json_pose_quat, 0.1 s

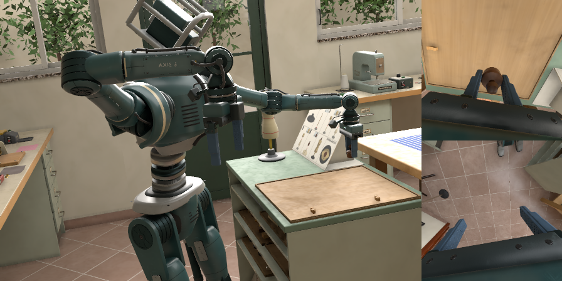R 392 -344 416, 0 0 -100, 0 100 0, 110. L 447 588 142, -1 0 -100, -62 78 1, 38. Base. Camera 902 -1312 714, -48 84 -24, 88 47 -11
{"right": {"position": [0.392, -0.344, 0.416], "rotation": [0.000, 0.000, 1.000, 0.000], "gripper": 0.110}, "left": {"position": [0.447, 0.588, 0.142], "rotation": [0.006, 0.329, -0.944, -0.004], "gripper": 0.038}, "base": [0.000, 0.000, 0.000]}

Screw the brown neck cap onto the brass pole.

{"left": {"position": [0.411, 0.621, 0.180], "rotation": [0.003, 0.329, -0.944, -0.002], "gripper": 0.000}}
